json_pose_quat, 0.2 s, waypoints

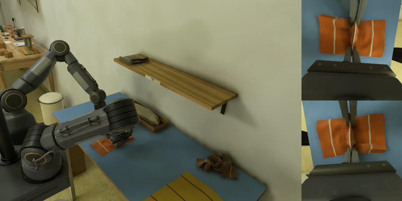R 424 -137 16, 0 39 -92, 100 0 0, 3. L 426 -48 17, 0 -39 -92, -100 0 0, 5. Base. Camera -74 -911 784, 60 64 -48, 75 -66 6
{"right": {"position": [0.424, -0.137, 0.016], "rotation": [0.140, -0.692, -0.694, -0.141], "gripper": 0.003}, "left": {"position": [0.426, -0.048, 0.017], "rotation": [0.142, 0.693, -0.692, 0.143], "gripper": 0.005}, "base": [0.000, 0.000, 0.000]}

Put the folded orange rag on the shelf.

{"right": {"position": [0.425, -0.138, 0.044], "rotation": [0.135, -0.693, -0.695, -0.135], "gripper": 0.000}, "left": {"position": [0.426, -0.047, 0.042], "rotation": [0.142, 0.694, -0.692, 0.142], "gripper": 0.000}, "base": [0.001, 0.000, 0.000]}
